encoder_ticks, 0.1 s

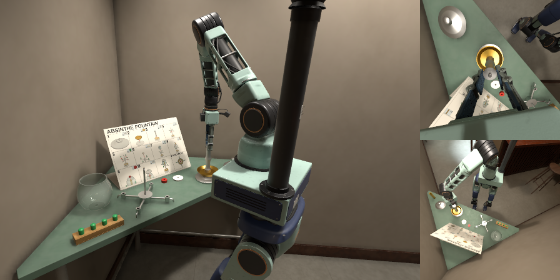R joints 10 43 -37 108 37 42 66, 403 -295 191, 0 0 -100, -71 70 0, 32. Torso joints 411. Base. Camera -226 706 658, 50 -80 -35, -84 -54 5
2162,2534,1631,3272,2472,2528,2803,32,411,0,0,2048

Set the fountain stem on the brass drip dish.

2107,2565,1554,3271,2546,2562,3046,0,411,0,0,2048
